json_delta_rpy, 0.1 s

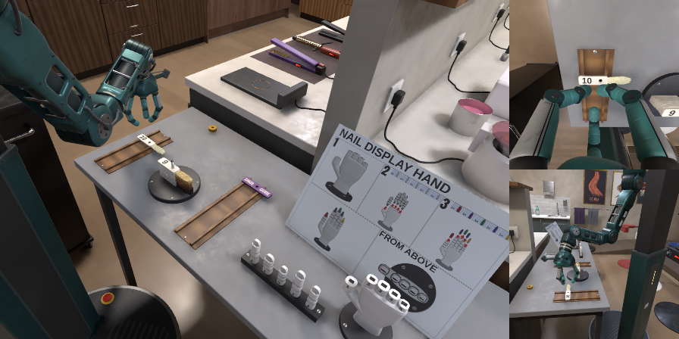R 50 479 102, 0 0 -100, 48 -88 0, 26, tips 0 -14 152, 12 7 152, -32 18 152. Base. Camera 495 -368 701, -8 75 -66, 98 17 8

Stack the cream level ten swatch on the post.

{"arm": {"position": {"x": 0.1, "y": 1.0, "z": -16.8}}}
